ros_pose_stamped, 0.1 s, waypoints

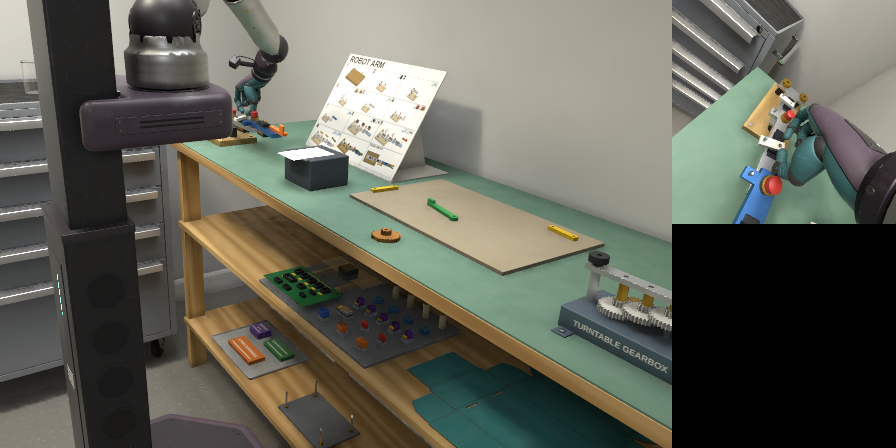R 474 540 943, -2 6 -100, -5 100 6, 8, tips 18 30 106, 18 62 108, 7 45 63, -11 43 56, -22 41 51. Base. Camera -323 -1073 1301, 54 77 -36, 83 -56 4
pose: {position: {x: 0.4739, y: 0.5399, z: 0.9428}, orientation: {x: 0.024, y: -0.999, z: -0.031, w: 0.007}}
gripper: {position: 0.0081}
thumb: {thumb_x: 0.0177, thumb_y: 0.0300, thumb_z: 0.1058}
index: {index_x: 0.0178, index_y: 0.0615, index_z: 0.1081}
middle: {middle_x: 0.0066, middle_y: 0.0447, middle_z: 0.0626}
ring: {ring_x: -0.0106, ring_y: 0.0430, ring_z: 0.0562}
little: {little_x: -0.0219, little_y: 0.0414, little_z: 0.0512}
base: {forward: 0.0000, left: 0.0000, turn_left: 0.000}

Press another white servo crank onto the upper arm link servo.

pose: {position: {x: 0.4740, y: 0.5367, z: 0.9423}, orientation: {x: 0.024, y: -1.000, z: -0.003, w: 0.003}}
gripper: {position: 0.0008}
thumb: {thumb_x: 0.0177, thumb_y: 0.0347, thumb_z: 0.1066}
index: {index_x: 0.0189, index_y: 0.0565, index_z: 0.1081}
middle: {middle_x: 0.0066, middle_y: 0.0437, middle_z: 0.0746}
ring: {ring_x: -0.0095, ring_y: 0.0400, ring_z: 0.0662}
little: {little_x: -0.0209, little_y: 0.0394, little_z: 0.0592}
base: {forward: 0.0000, left: -0.0003, turn_left: 0.000}
